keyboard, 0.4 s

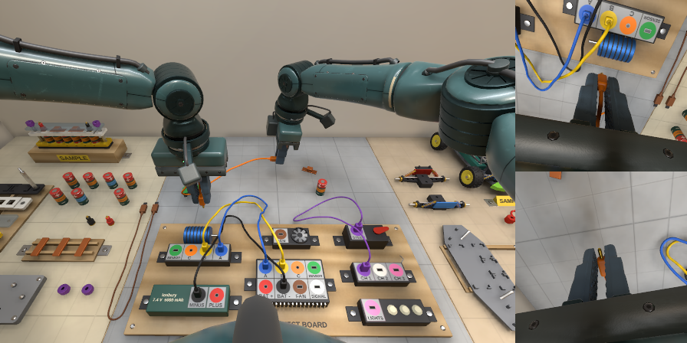R 57 412 495, -10 99 6, 3 6 -100, 10. L -107 361 318, 1 100 0, -100 1 0, 10. Base. Head 0 43. Camera 1296, 0 68 73, 100 0 0

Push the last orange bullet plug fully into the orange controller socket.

R> a10 r14 s33 i4 e12 j10 x10 L> a24 f18 s57 x10
